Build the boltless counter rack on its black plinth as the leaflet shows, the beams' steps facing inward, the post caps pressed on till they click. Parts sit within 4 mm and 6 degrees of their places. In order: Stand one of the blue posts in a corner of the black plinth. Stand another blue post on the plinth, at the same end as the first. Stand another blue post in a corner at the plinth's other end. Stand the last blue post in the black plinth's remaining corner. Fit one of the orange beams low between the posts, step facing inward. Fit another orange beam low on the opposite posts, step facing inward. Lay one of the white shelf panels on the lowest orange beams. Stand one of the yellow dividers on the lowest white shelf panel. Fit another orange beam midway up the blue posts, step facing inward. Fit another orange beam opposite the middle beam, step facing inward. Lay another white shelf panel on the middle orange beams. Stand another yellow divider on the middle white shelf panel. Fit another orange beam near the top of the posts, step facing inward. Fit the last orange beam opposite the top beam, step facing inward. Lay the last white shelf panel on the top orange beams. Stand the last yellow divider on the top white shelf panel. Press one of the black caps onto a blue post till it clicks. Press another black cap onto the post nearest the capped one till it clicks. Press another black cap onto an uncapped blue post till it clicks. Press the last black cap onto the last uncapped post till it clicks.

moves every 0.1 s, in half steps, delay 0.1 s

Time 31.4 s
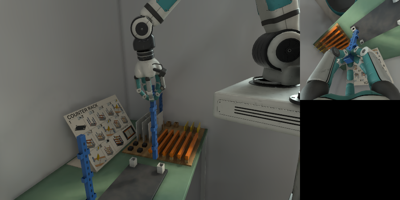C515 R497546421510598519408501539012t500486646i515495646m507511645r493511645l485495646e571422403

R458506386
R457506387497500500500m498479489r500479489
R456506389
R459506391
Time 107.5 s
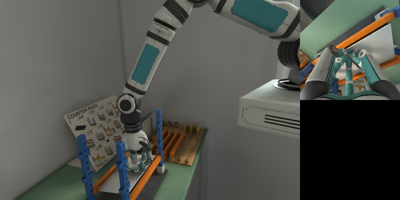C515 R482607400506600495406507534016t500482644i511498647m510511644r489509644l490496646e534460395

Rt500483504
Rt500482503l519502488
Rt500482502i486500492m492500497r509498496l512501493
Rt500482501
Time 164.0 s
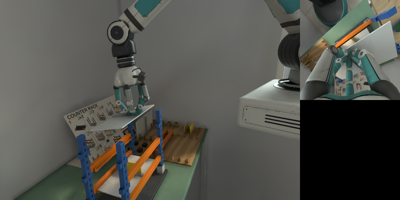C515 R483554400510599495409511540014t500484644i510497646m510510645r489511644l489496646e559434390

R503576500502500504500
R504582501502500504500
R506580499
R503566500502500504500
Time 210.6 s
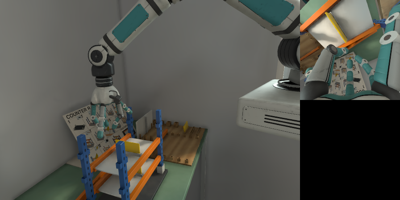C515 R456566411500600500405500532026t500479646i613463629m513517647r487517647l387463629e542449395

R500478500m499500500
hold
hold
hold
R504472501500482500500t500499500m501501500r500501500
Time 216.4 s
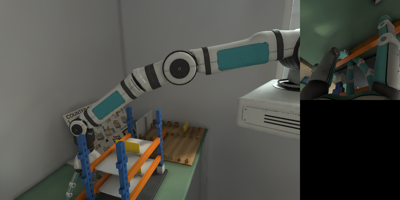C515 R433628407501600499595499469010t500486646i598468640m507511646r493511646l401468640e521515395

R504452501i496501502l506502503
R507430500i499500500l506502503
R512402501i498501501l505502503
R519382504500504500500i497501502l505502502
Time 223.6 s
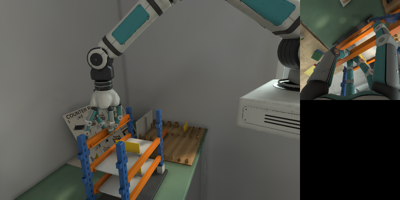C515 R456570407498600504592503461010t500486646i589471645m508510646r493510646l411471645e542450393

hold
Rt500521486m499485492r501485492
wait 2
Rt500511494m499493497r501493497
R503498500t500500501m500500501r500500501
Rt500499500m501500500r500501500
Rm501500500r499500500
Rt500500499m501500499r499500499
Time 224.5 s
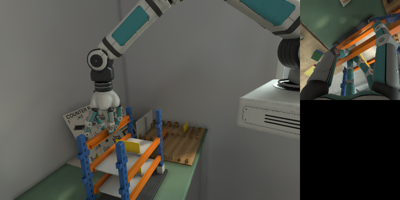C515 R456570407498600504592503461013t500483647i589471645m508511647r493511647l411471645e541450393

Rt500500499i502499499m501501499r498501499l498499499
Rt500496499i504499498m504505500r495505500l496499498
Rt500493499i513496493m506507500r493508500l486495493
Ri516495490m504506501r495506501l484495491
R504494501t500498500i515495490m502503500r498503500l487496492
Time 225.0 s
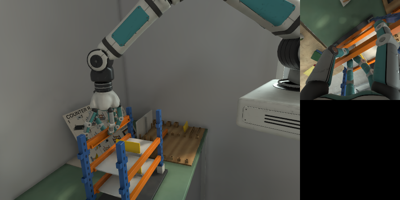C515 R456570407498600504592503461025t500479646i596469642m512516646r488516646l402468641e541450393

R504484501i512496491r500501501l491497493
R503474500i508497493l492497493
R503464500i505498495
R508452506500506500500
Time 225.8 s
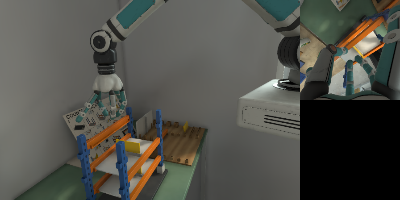C515 R461554412498600504585504447028t500478646i612463629m513518646r487518647l388463630e550441394

R583494593496584502500
R580508593497586500500
R570524593497588500500
R564538591499590502500
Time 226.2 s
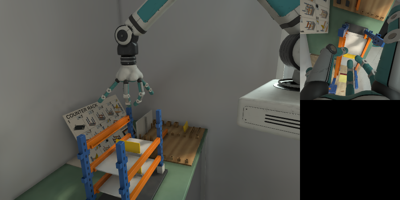C515 R478552432498600503537503407028t500478646i612463629m513518646r487518647l388463629e561435401

R555552589499590502500
R549562587497588500500
R543570585497588500500
R539576585500590500500
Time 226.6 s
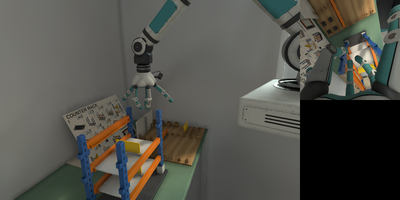C515 R490563452498600501469501405028t500478646i612463629m513518646r487518647l388463629e561438411

R533584583500588500500
R528588579499586502500
R525590576499586502500
R523592575500584500500
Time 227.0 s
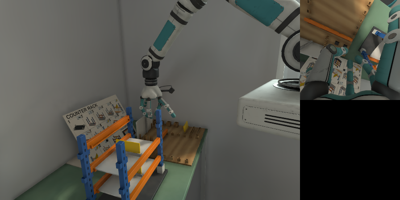C515 R497582470499600501416499446028t500478646i612463629m513518646r487518647l388463629e556449425

R521592571500580500500
R519588567500576500500
R517586563500570500500
R516580555502560501500
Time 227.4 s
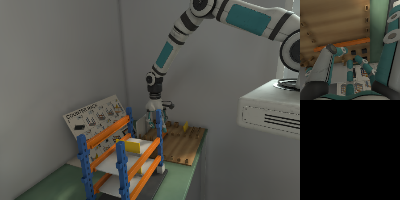C515 R501603486500600500400500505028t500478646i612463629m513518646r487518647l388463629e552466438

R514566538502542501500
R509548522502526501500
R504522508
R502504501
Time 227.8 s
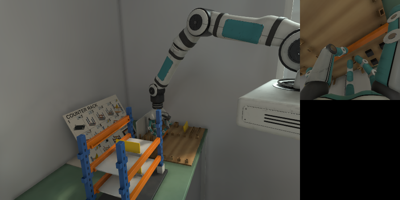C515 R504618496500600500408500539028t500478646i612463629m513518646r487518647l388463629e551480445

hold
hold
hold
R503516500499500502500
R503534500
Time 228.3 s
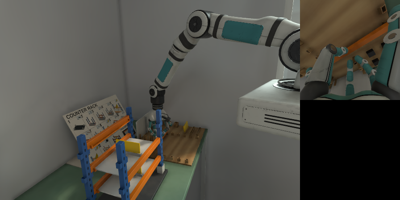C515 R504619496499600501408499540028t500478646i612463629m513518646r487518647l388463629e551481445

R506532499
R507516498
R507506498
hold
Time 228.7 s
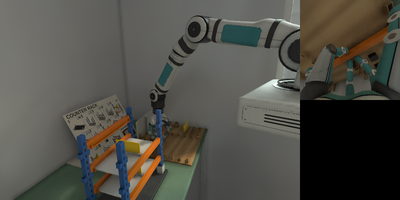C515 R504625496499600500408499540028t500478646i612463629m513518646r487518647l388463629e550485446

hold
hold
Rt500502501m499498501r502497500
Rt500504501m498497501r503495500
Rt500504500m497496500
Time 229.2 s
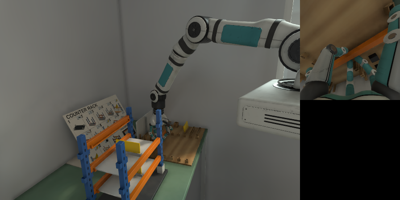C515 R505626496499600500408499540026t500479647i612463629m513517647r488517647l388463629e550486447

Rt500506500m496495500r504495500
Rt500506500m496495500r504495500
Rt500505500m497496500r504495500
Rt500502499r501499499
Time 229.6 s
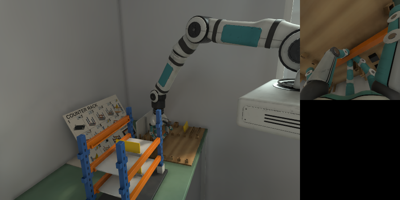C515 R505626496499600500408499540015t500485647i612463629m509513648r491513648l388463629e550486447

R503498500t500508495i499500501m496494495r504493495l501501501
Rt500515491i497501503m492489492r508488491l504502504
Rt500520487i495502505m490485488r510484488l506502505
Ri494502505m492486491r509485490l506502505
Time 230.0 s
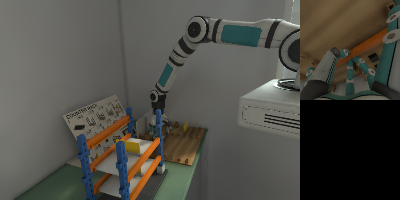C515 R505626496499600500408499540011t500486646i611464630m507511646r493511647l389464631e550486447

Ri494502505m492486491l506502505
Ri494502505l506502505
Ri494502504r508485490l506502505
Ri494502504m493486491l506502504
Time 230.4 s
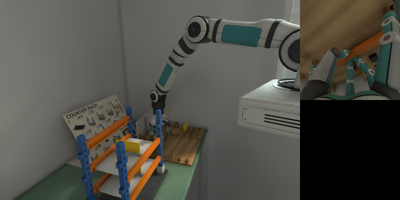C515 R505626496499600500408499540010t500487646i604466636m507511646r493511646l396466637e550486447

R503490500i494502504l503501502
R503478500i493502504
R503466500i493502504l503501501
R503454500i493502504
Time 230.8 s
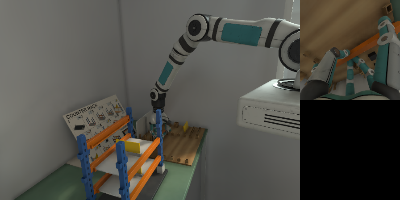C515 R505623496499600500408499540010t500487646i596469641m507511646r493511646l401468640e551484446

R515442486i494502503r507484490l503501502
R541436463l505502503
R562438444
R576448432m494485491l503501501
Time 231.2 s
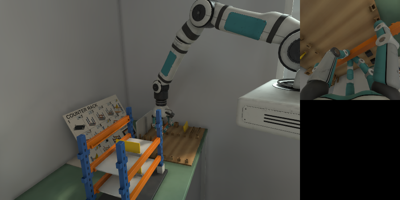C515 R510611490499600500408498540010t500487646i590471645m507511646r493511646l406470643e554471443

R575456421l502500501
R560458410
R542456401l503501501
R526456396l501501500
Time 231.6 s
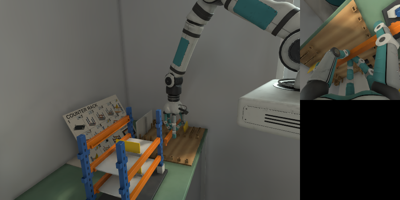C515 R524601472498600501408498540010t500487646i590471645m507511646r493511646l408470644e561453435

R512454394498502499500
R504454392r506484490l501500500
R495454394498500499500
R490454394
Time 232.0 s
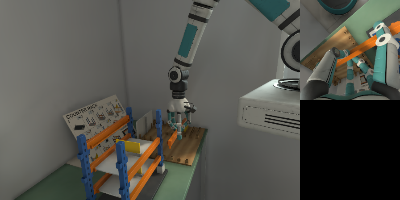C515 R526591448499600501409499541010t500487646i590471645m507511646r493511646l411471645e564440420

R485454394
R482454394
R480454394
R478454396m495485491
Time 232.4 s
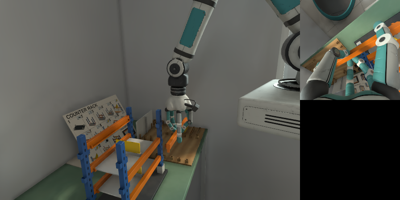C515 R522580421499600501408499540010t500486646i590471645m507511646r493511646l411471645e569429400

R473456400
R470456404498500499500
R461458413
R448460426
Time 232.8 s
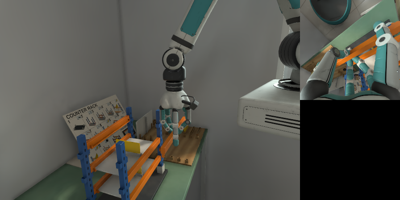C515 R516572403500600501409499540010t500486646i590471645m507511646r493511646l411471645e573426391

R435466446
R424474471
R426484495497500500500m496485491r505483490
R439492511
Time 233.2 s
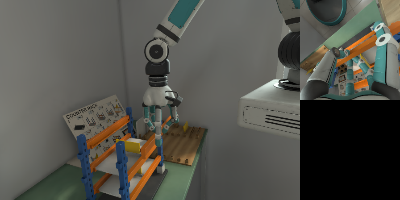C515 R501565393500600501408500540010t500486646i590471645m507511646r493511646l411471645e571427387

R459496514
hold
hold
hold
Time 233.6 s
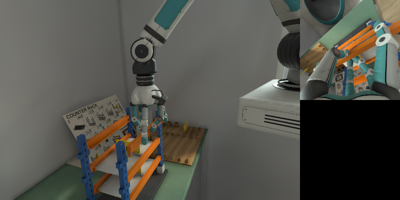C515 R493565395500600500409500540010t500486646i590471645m507510646r493510646l411471645e565430388

hold
R499498502
R496498505500498497500
R494500508498498496500
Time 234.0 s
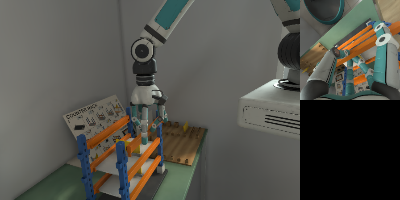C515 R493565395501600500408501540010t500486646i590471645m507510646r493510646l411471645e564430388

R492500507
R494498505
R495496504501500498500
R494496505m497485491r504483490
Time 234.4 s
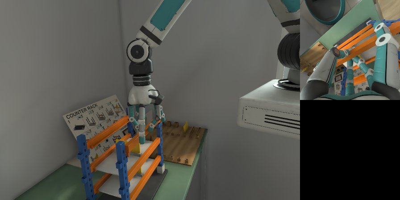C515 R491565396502600499408502540010t500486646i590471645m507510646r493510646l411471645e563431389

R492498504
R494500505
R495504504
R499506502
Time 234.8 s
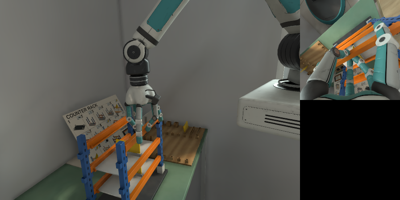C515 R489566397503600499408503540010t500486646i590471645m507510646r493510646l411471645e561432389

R500508500
R503508500
R503508500t500520487m498485492r503483491
R504508501
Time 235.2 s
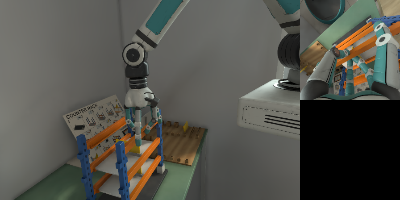C515 R488568397503600499408503540010t500486646i590471645m507510646r493510646l411471645e559434389

R503508500
R503508500
R503504500
hold
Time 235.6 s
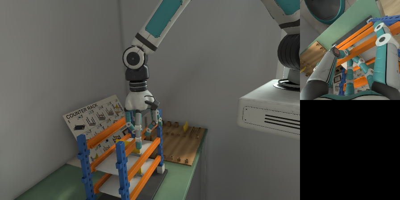C515 R488570397503600499408503540010t500486646i590471645m507510646r493510646l411471645e558435389

hold
Rt500516490m497491496r504489494
Rt500495502i498501501m510508505r491506504
Rt500461508i497501501m526531508r473531508l502501501
Rt500440506i497501502m538551504r460553503l503501502
Rt500439499i497501501m534550499r463555498
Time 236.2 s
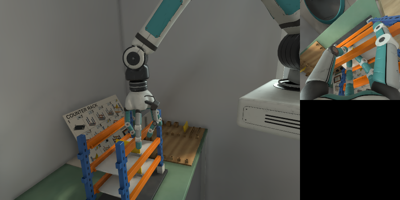C515 R488570397502600499408502540047t500466653i588471645m520524652r481522652l412471645e558435389

Rt500463495m524537494r475538494
Rt500478493m514521493r487520493
hold
Rt500492497
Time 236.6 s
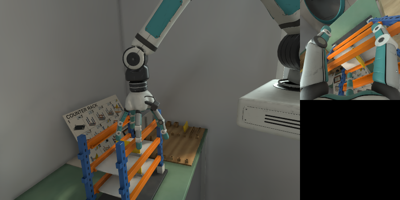C515 R488570397503600499408503540157t500414648i585472646m551570648r448571648l414472647e558435389

hold
R503494500t500508500i497501500m499498500r501498500l502501500
R503480500t500513500i494502500m496495500r504495500l506502499
R506466512496508499500t500512500i491503500m494492500r506493500l509503499
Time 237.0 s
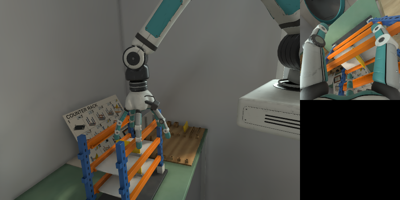C515 R488570397503600499408503540158t500414647i583473647m552572647r448572647l416473647e558435389

R518460546484534498500t500509500i490503500m494492500r506492500l510503500
R527466583470560497500t500506500i490503500m494492500r506492500l509503500
R534478608460578497500t500505500i490503500m494491500r506491500l510503500
R538490619454588498500t500504500i489504500m493491500r506491500l510503500
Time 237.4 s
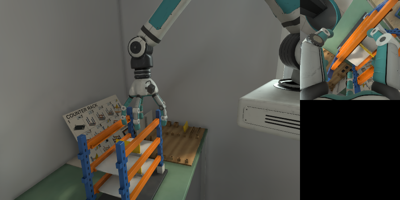C515 R492562409501598482426513566135t500426647i571477647m545561647r455562647l428476647e563432396

R540500620452592501500t500505500i489504500m493491500r507491500l511504500
R538504619452590504500t500506500i489504500m493491500r507491500l511504500
R535508619451588508500t500507500i489504500m493490500r507491500l511504500
R532514620450588513500t500507500i489504500m493490500r507490500l511503500
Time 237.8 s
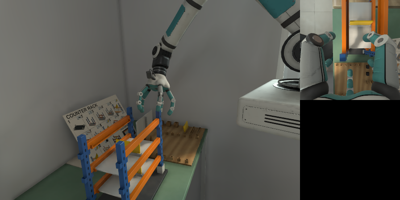C515 R499562435476585454482543589113t500432647i558481647m536551647r463551647l440481647e568435415

R529522617451584515500t500508500i489504500m493490500r507490500l511503500
R525530616453582519500t500508500i489503500m493491500r507490500l511504500
R519536614455578523500t500509500i488503500m493490500r507490500l511504500
R514540611459574524500t500509500i488503500m493490500r507490500l512504500
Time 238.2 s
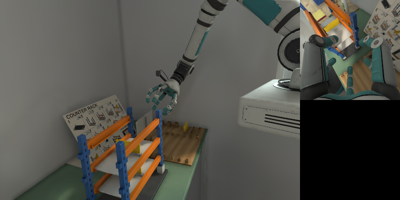C515 R504567462435561454525574562088t500442647i546485647m528539647r471540647l453485647e575445437

R509544607464570525500t500510500i489504500m493490500r507490500l512504500
R503548605468566526500t500510500i489504500m493490500r507490500l512504500
R499554604472562527500t500511500i490504500m493491500r507491500l511504500
R494558601478558529500t500511500i495502500m497495500r503495500l506502500
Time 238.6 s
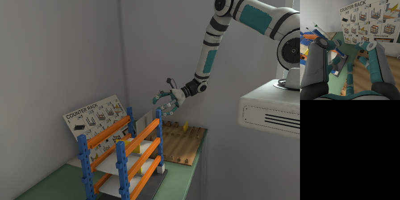C515 R505577487408536482531592522061t500454647i533489647m520528647r479528647l467489647e580462454

R490560596484554528500t500511500i495501500m497496500r503496500l505501500
R487560590489548524500t500511500
R481560586493544522500t500502499i496501499m498497499r502497499l504501499
R475560579496540522500t500507497i489504495m493491495r507490495l511504495
